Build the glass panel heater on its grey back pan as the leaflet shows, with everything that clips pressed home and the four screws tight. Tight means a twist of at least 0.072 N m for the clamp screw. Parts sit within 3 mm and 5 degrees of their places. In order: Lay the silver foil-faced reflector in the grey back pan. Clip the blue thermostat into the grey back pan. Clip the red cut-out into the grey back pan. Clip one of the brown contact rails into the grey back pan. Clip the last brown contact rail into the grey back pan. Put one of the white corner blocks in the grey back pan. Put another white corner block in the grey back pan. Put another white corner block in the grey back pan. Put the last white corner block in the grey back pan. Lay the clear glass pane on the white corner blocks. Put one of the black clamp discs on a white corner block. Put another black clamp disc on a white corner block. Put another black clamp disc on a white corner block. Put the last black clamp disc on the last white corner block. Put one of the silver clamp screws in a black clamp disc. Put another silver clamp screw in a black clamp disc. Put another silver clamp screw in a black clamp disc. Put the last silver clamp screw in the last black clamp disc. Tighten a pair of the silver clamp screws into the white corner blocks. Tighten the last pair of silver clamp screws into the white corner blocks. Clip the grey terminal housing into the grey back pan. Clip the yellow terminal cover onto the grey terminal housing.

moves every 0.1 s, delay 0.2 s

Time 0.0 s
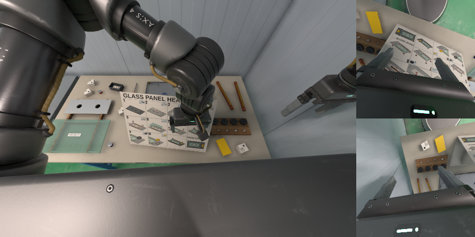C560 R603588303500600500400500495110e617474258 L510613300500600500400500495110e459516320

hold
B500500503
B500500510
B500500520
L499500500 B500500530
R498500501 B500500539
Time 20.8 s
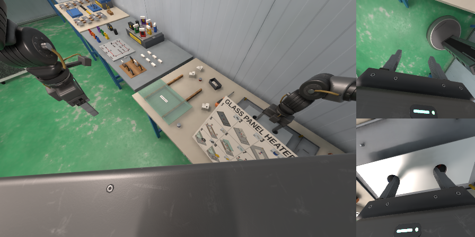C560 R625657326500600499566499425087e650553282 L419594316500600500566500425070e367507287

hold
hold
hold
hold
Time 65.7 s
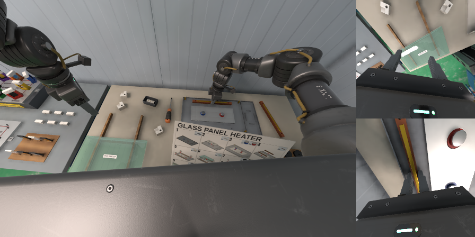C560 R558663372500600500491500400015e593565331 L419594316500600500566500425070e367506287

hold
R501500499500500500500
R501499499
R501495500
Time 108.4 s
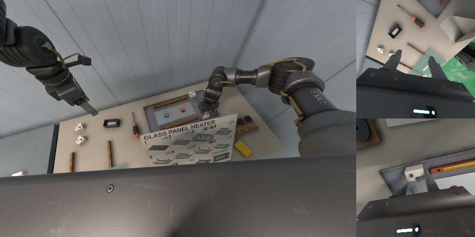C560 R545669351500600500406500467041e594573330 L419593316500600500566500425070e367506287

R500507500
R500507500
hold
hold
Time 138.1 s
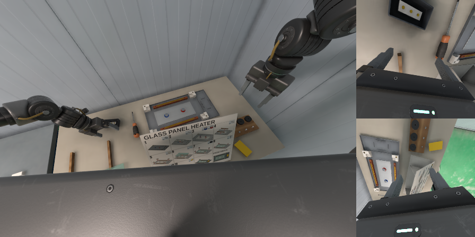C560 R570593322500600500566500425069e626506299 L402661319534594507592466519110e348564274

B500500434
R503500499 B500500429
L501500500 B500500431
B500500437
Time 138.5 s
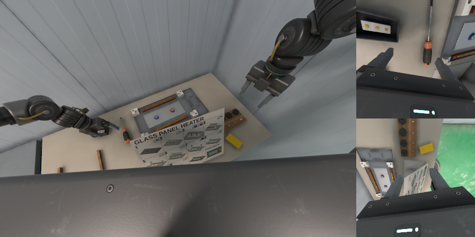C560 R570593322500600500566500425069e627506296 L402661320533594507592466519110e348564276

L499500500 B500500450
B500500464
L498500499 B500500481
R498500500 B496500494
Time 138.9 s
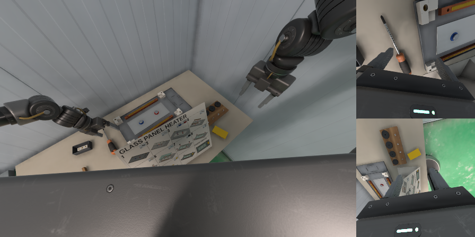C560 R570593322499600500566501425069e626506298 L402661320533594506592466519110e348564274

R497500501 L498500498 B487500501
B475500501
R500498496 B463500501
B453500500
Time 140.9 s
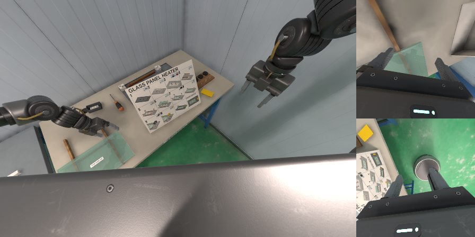C560 R570593322500600501566501425069e624506302 L402661320533594507592466519110e346564272

R497498497 B500500559
R497498498 L497500497 B500500568
B500500574
B500500576
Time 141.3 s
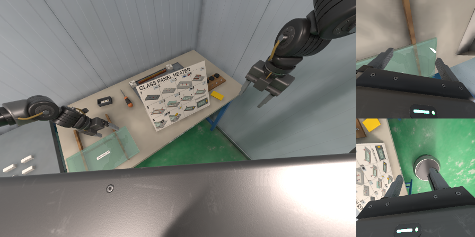C560 R569593322500600500566501425069e622506304 L402661319533594507592466519110e346564268

L501500500 B500500576
R500500499 B500500572
B500500566
B500500557
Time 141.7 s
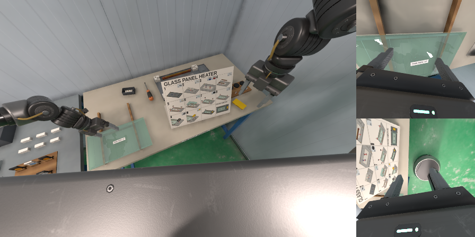C560 R569593322500600500566500425069e622506303 L402661319533594506592466519110e346564268

B500500544
R502500500 L502499501 B500500528
B500500514
R503500499 L503499502
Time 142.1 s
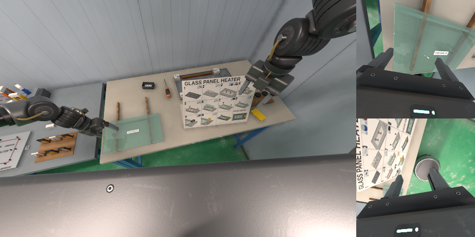C560 R569593323500600500566500425069e624506301 L402661319534594507592466519110e347564271

hold
hold
R500500500
hold
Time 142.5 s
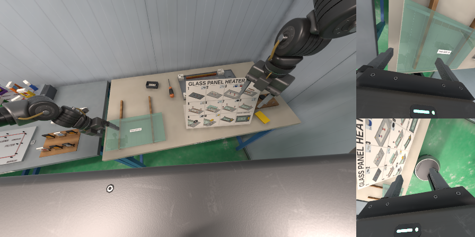C560 R569593322500600500566500425069e624506300 L402661320533594507592466519110e347564273

hold
hold
R498501500500499500540 L501499501
R495503500 L501498502
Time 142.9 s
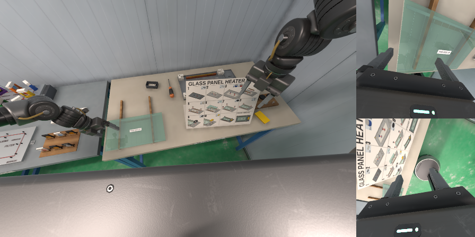C560 R570593322500600500566500425069e625506300 L402661320533594507592466519110e347564273

R487508501500497501500 L502496504
R480513502500494502500 L503494505500501500500
R470519504499491503500 L504493506
R462524504499489504500 L504493506500501500500
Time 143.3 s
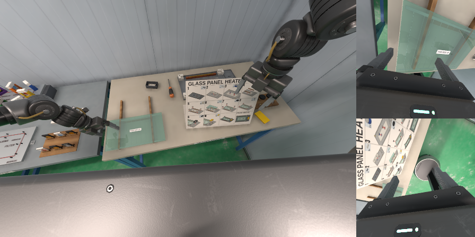C560 R567595322499600500568501426108e622507304 L403660321533594507592466519110e347564274

R454529505500487505500 L503495505
R450531505500486505500e462518535 L502498503
R447532505500485506500e458518533 L501499501
R447532505501485506500e458522531
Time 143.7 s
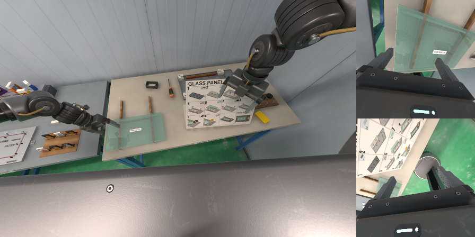C560 R552604324494600499578504438109e610513316 L404658322533594506592466518110e348563275

R446533505501485506500e458528530
R447532505501485506500e458529526
R447533505501485506500e457529523
R448532506502485506500
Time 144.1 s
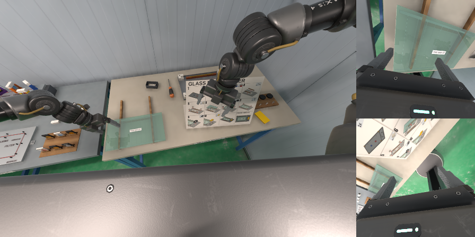C560 R532617327488599497588510454109e594522328 L404658323533594506592466518110e348563275

R448532506502485506500
R447532505503485506500
R447533506503485506500
R447532506503485506500e457530507 L500500500
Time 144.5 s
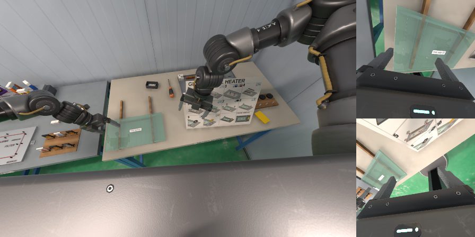C560 R512629329481598496595517473109e577534335 L404658323533594506592466518110e348563275

R448533506503486506500e458531504
R448532506503486507500e458530501
R449532505503486507500
R452529506504486506500
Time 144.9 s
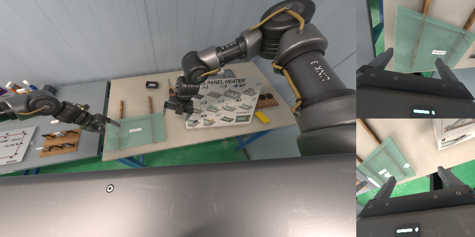C560 R491642331475597495597525492109e561546337 L404658323533594506592466518110e348563275

R458527505504488505500
R464522505503490504500
R473517504502493504500
R480512503502495503500
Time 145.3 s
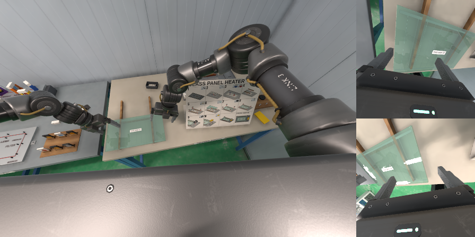C560 R474654333469595494594532510109e547557336 L404659323533594506592466518110e348563275

R488508502502497502500
R493505501501498501500
R497502500
hold
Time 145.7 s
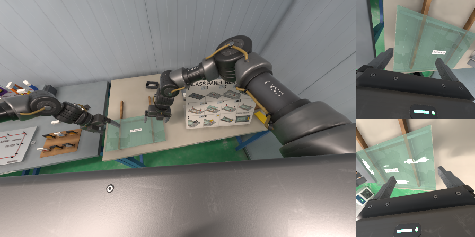C560 R466658334466594493592534516109e543560334 L404659323533594506592466518110e348563275

hold
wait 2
R501503497 L500503497500501500500
R501508494501500500500 L500508495
R501517494 L500517494
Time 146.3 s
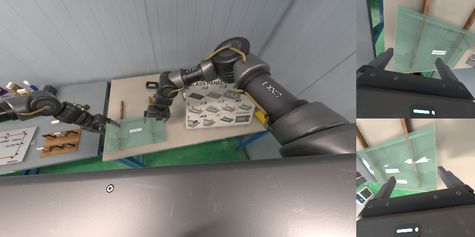C560 R466659334466594493592535517109e542561334 L404659323533594506592466518110e348564275

R501522496 L500522496
R501523498 L500523498
R500519499 L500519500
R500514500 L501513500
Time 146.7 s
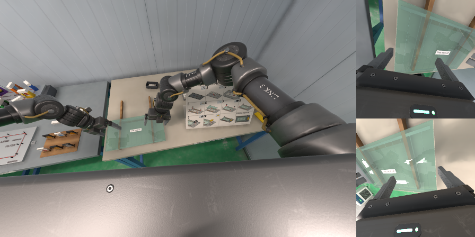C560 R466665332466594494592534517109e542566334 L404665321534594506592466517110e349567276

R500509500 L501509500
R496505499 L504504501
R493502498 L507502501
R492500498 L508500502
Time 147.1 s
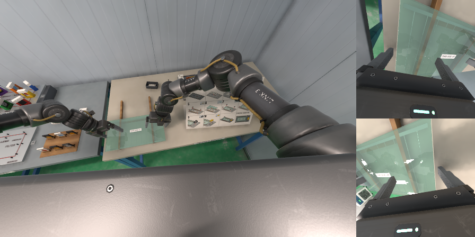C560 R466670332466594494592534517109e541570332 L404670321534594506593466517110e350569277

R494499499 L507500501
R495499499 L506499501
R494499499e493497499 L507499501
hold
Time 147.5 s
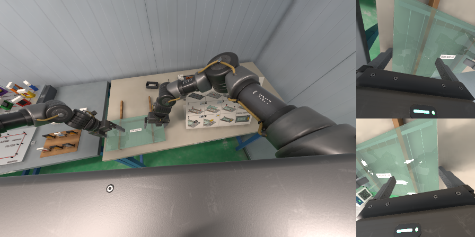C560 R464671332467594494593534517110e538570332 L406671321533594506593467517110e351570278

hold
hold
R494496499 L507496502
R494494499 L507494502
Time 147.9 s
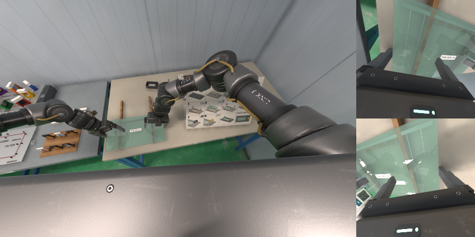C560 R464670332468595494593532517110e537569332 L406671321532595506593468517110e351570278

R494489498 L507489502
R494483497 L506483501
R494478497 L507478501
R494475497 L507476501
R494476497 L507477501
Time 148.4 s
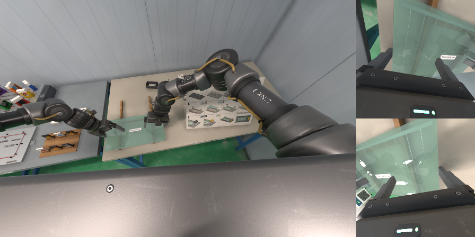C561 R464668332468594494593533517110e538566332 L407668321532594505593467517110e351568277

R494479497 L506479502
R494484497 L507484502
R493487498 L506488502
L507492501
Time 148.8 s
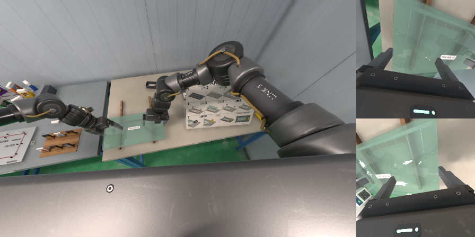C560 R464661332468594494593533517110e539562333 L407661321532595505593467517110e349565276

hold
R494495497
hold
hold
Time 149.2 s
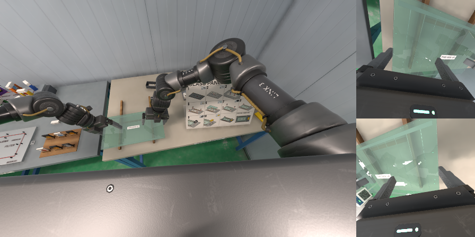C560 R464660332468595494593533517110e539561333 L407660321532595505593467517110e349565275

hold
B501500500
B503500500
B504500500
B505500500
B507500500
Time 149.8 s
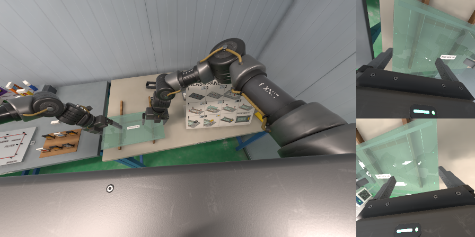C560 R464660332468595494593533517110e539561333 L407660321532595505593467517110e349565276

B508500500
B509500500
B509500499
B510500499
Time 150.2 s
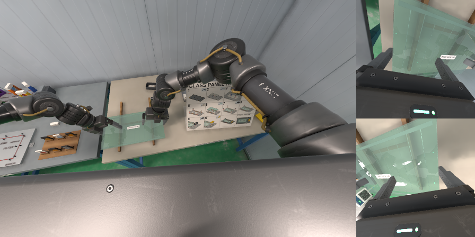C560 R464660332468595494593533517110e539561333 L407660321532595505593467517110e349565275

B510500499
B511500500
B511500500
B511500500
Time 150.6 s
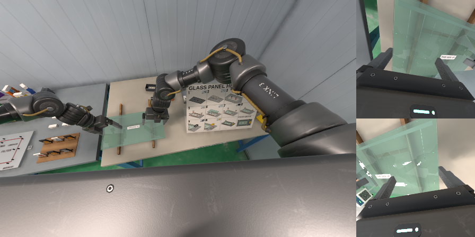C560 R464660332468595494593533517110e539561333 L407660321532595505593467517110e349565276

B511500500
B510500500
B510500500
B509500499
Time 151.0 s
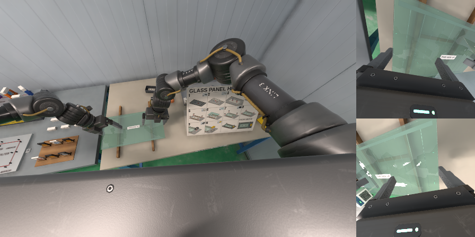C560 R464660332468595494593533517110e540561333 L407660321532595505593467517110e349565275

B508500499
B507500500
B506500500
B504500500
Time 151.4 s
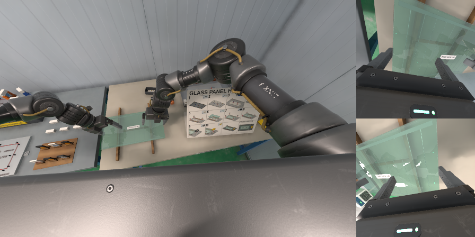C561 R464660332468595494593533517110e539561333 L407660321532595505593467517110e349565275

B503500500
hold
hold
B501500500
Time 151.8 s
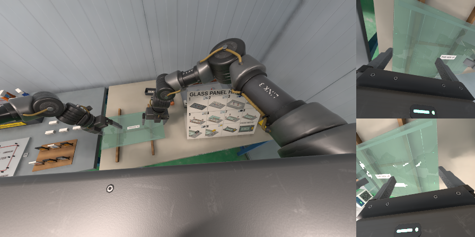C560 R464660332468595494593533517110e540561333 L407660321532595505593467517110e349565275

B502500500
B504500500
B505500500
B507500499
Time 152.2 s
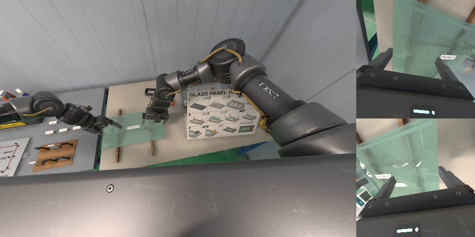C560 R464660332468595494593533517110e540561333 L407660321532595505593467517110e349565276

B508500499
B509500500
B509500500
B510500500
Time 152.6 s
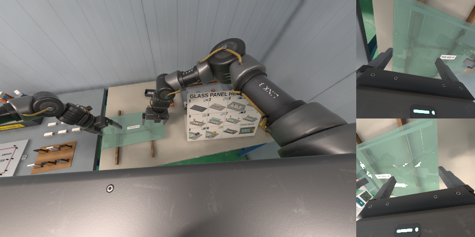C560 R464660332468595494593533517110e539561333 L407660321532595505593467517110e349565275

B511500499
B511500500
B511500500
B511500500
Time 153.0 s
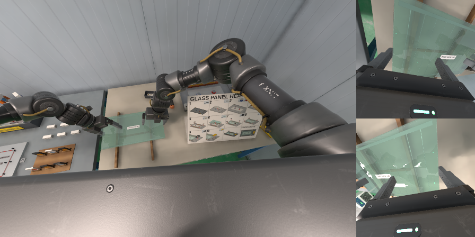C560 R464660332468595494593533517110e540561333 L407660321532595505593467517110e349565276

B511500499
B510500499
B510500500
B509500500
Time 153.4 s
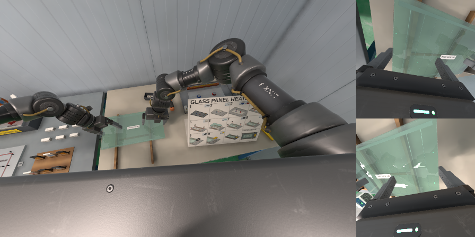C560 R464660332468595494593533517110e540561333 L407660321532595505593467517110e349565275

B508500500
B507500500
B505500500
B504500500
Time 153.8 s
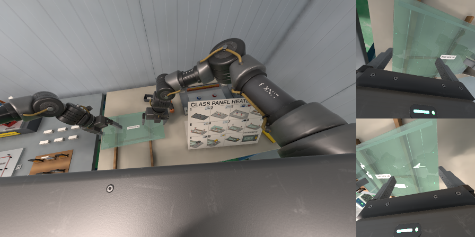C561 R464660332468595494593533517110e540561333 L407660321532595505593467517110e349565275

B503500500
hold
hold
B501500500
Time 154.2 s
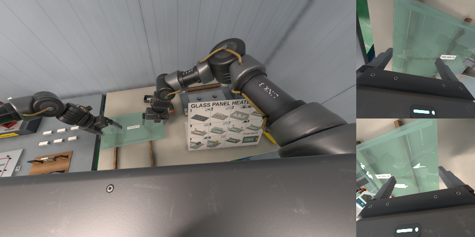C560 R464660332468595494593533517110e539561333 L407660321532595505593467517110e349565275

B503500499
B504500499
B505500500
B506500500
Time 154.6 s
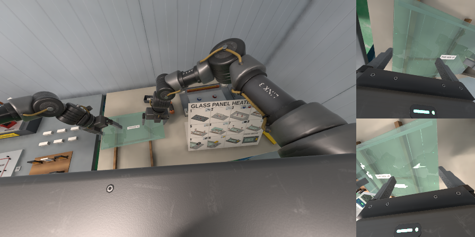C560 R464660332468595494593533517110e540561333 L407660321532595505593467517110e349565276

B508500500
B509500500
B510500500
B510500500
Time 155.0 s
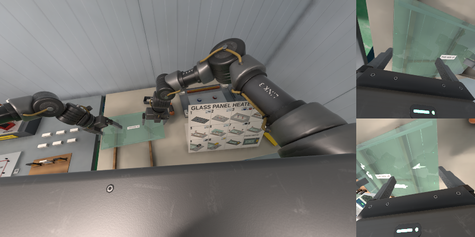C560 R464660332468595494593533517110e540561333 L407660321532595505593467517110e349565276

B510500499
B511500499
B511500499
B511500500
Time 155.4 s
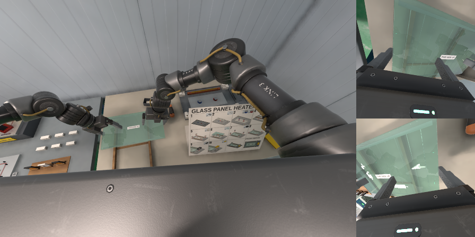C560 R464660332468595494593533517110e540561333 L407660321532595505593467517110e349565275

B510500500
B511500500
B510500500
B509500500
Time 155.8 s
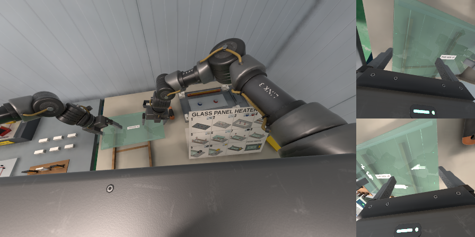C560 R464660332468595494593533517110e540561333 L407660321532595505593467517110e349565275

B508500500
B507500499
B506500499
B504500500
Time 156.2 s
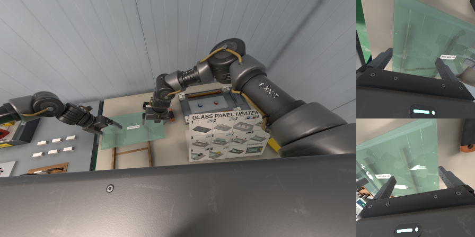C560 R464660332468595494593533517110e540561333 L407660321532595505593467517110e349565275

B503500500
hold
hold
B501500500
